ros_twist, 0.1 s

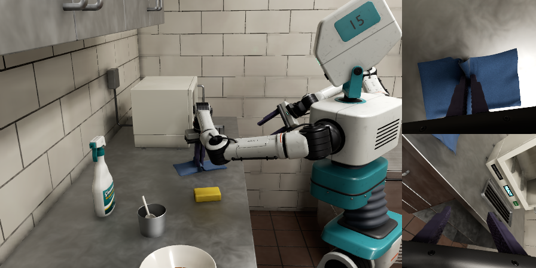R 538 -134 105, 71 32 -62, 70 -30 64, 80. L 617 209 16, 16 -7 -98, -39 -92 0, 8. Camera -491 1180 650, 71 -63 -32, -67 -75 -1

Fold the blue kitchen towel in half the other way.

right_twist: {linear: {x: 0.000, y: 0.000, z: 0.000}, angular: {x: 0.00, y: 0.00, z: 0.00}}
right_gripper: {position: 0.080}
left_twist: {linear: {x: -0.008, y: -0.005, z: 0.000}, angular: {x: 0.02, y: -0.05, z: 0.04}}
left_gripper: {position: 0.048}
